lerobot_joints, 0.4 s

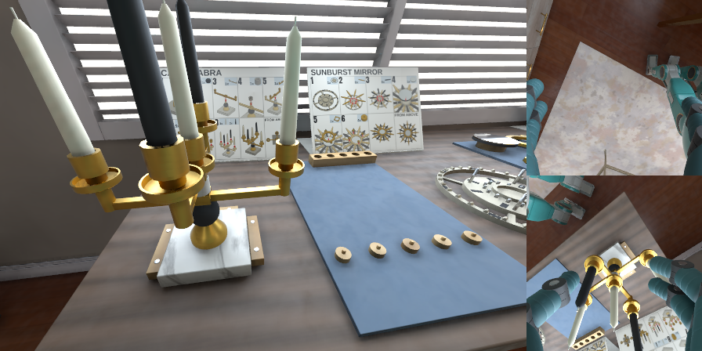R joints 129 39 -73 95 121 -96 57, 359 29 403, 0 -1 -100, 86 51 -1, 67, tips 0 -42 145, 12 41 146, -12 41 147. L joints 87 137 -54 120 -55 102 -77, 221 468 396, 0 0 -100, 0 -100 0, 126, tips 0 75 145, 12 -74 147, -12 -74 147. Torso joints 465. Base. Head -34 30. Camera 182 -50 278, 72 -48 -50, -56 -83 0
{"right_j1.pos": 129.3, "right_j2.pos": 39.1, "right_j3.pos": -72.6, "right_j4.pos": 95.3, "right_j5.pos": 120.8, "right_j6.pos": -96.3, "right_j7.pos": 57.0, "right_grip.pos": 53, "right_thumb_x.pos": 0.0, "right_thumb_y.pos": -42.5, "right_thumb_z.pos": 145.4, "right_index_x.pos": 11.5, "right_index_y.pos": 41.3, "right_index_z.pos": 146.4, "right_middle_x.pos": -11.5, "right_middle_y.pos": 41.2, "right_middle_z.pos": 146.8, "left_j1.pos": 87.5, "left_j2.pos": 136.7, "left_j3.pos": -54.3, "left_j4.pos": 120.0, "left_j5.pos": -54.9, "left_j6.pos": 102.3, "left_j7.pos": -76.8, "left_grip.pos": 100, "left_thumb_x.pos": 0.0, "left_thumb_y.pos": 75.1, "left_thumb_z.pos": 145.4, "left_index_x.pos": 11.5, "left_index_y.pos": -74.1, "left_index_z.pos": 146.5, "left_middle_x.pos": -11.5, "left_middle_y.pos": -74.1, "left_middle_z.pos": 146.5, "t1.pos": 464.6, "forward.pos": 0.0, "left.pos": 0.0, "turn_left.pos": 0.0, "pan.pos": -33.9, "tilt.pos": 30.0}

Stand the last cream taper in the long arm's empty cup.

{"right_j1.pos": 132.3, "right_j2.pos": 28.7, "right_j3.pos": -75.2, "right_j4.pos": 86.0, "right_j5.pos": 120.6, "right_j6.pos": -94.0, "right_j7.pos": 68.2, "right_grip.pos": 53, "right_thumb_x.pos": 0.0, "right_thumb_y.pos": -42.7, "right_thumb_z.pos": 145.4, "right_index_x.pos": 11.5, "right_index_y.pos": 41.3, "right_index_z.pos": 146.3, "right_middle_x.pos": -11.5, "right_middle_y.pos": 41.6, "right_middle_z.pos": 146.8, "left_j1.pos": 87.5, "left_j2.pos": 136.7, "left_j3.pos": -54.2, "left_j4.pos": 120.0, "left_j5.pos": -54.9, "left_j6.pos": 102.3, "left_j7.pos": -76.7, "left_grip.pos": 100, "left_thumb_x.pos": 0.0, "left_thumb_y.pos": 75.1, "left_thumb_z.pos": 145.4, "left_index_x.pos": 11.5, "left_index_y.pos": -74.1, "left_index_z.pos": 146.5, "left_middle_x.pos": -11.5, "left_middle_y.pos": -74.1, "left_middle_z.pos": 146.5, "t1.pos": 464.6, "forward.pos": 0.1, "left.pos": 0.1, "turn_left.pos": 0.0, "pan.pos": -33.9, "tilt.pos": 30.0}
